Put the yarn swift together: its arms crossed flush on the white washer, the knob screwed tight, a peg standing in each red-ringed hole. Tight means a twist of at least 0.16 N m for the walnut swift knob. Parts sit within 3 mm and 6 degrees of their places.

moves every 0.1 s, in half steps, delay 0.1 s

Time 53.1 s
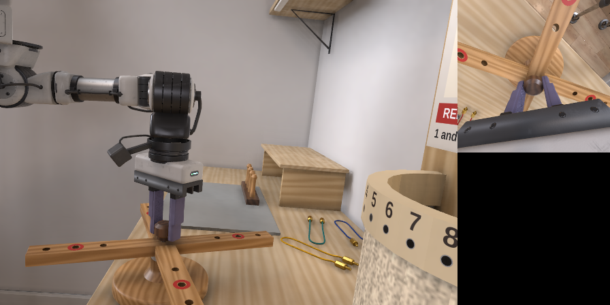C510 R477559385501600500427501568032e453502473

R495502496501618503500
R495502496501610503514
R495502496503570503507
hold
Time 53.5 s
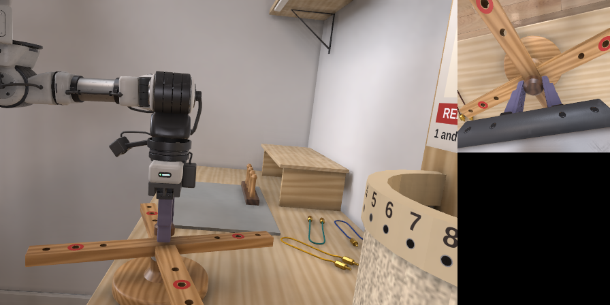C510 R478559385501600499500501600032e454502473

R496502499502504501500
R500500500500492500500
R502500501500450500500e501506498
R500500500500406500500
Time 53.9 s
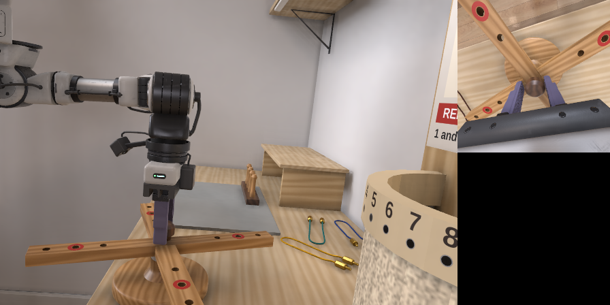C510 R477559385500600500497500600039e454502472

R500500500501386498500
R500500500501382498500
R500500500498380499500
R500500500498382499500
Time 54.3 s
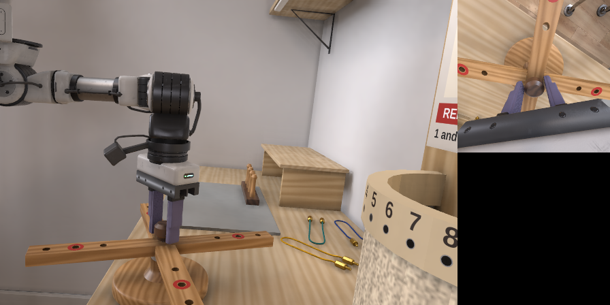C510 R477559385500600501423500564039e454502472

R500500500498382499500
R500500500498382499500
R500500500500382500500
R500500500500382500500e500504500
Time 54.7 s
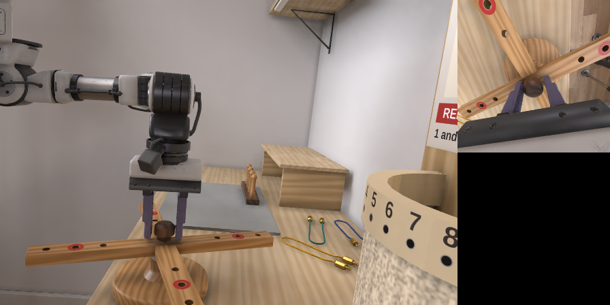C510 R477559385500600500402500480039e454502472

R500500500501382498500
R500500500501382498500
R500498500498382499500
R500500500498382499500
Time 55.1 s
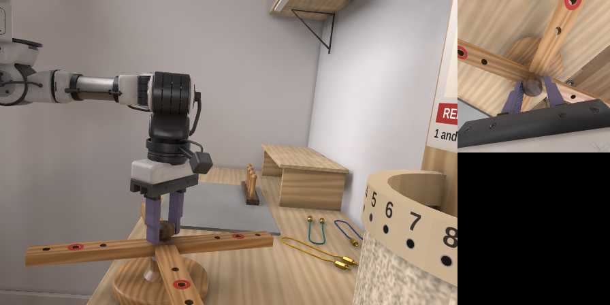C510 R477559384500600500455500411039e454502472

R500500500500382500500
R500500500500382500500
R500500500501382498500
R500500500501390498486
